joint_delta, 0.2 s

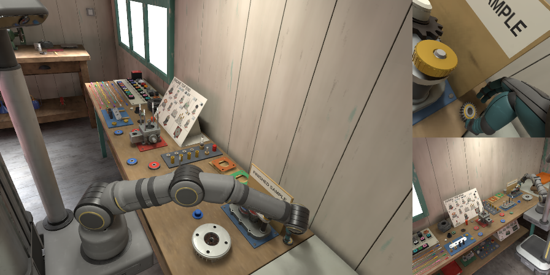R joints 32 61 -4 50 42 51 -72, 612 -262 37, 0 0 -100, 96 29 0, 42, tips 13 12 104, 20 67 105, 5 67 105. Torso joints 461. Base. Camera 30 -537 726, 49 71 -51, 85 -52 8

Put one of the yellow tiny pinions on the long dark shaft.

R502510506512505479488501t500500500i501500500m500500500
